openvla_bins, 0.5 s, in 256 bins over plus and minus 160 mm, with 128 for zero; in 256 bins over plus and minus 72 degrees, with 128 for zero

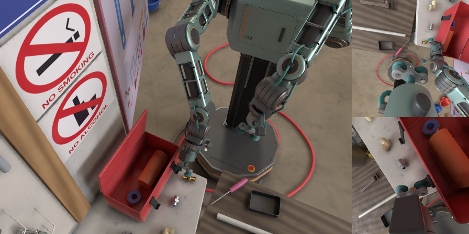R 27 215 1192, -30 92 26, -75 -40 53, 40. L 226 51 975, -16 62 77, -87 -45 18, 40. Camera 1164, 0 -58 -81

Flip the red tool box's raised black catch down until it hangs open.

140 114 109 129 127 128 255 127 128 128 128 128 128 255
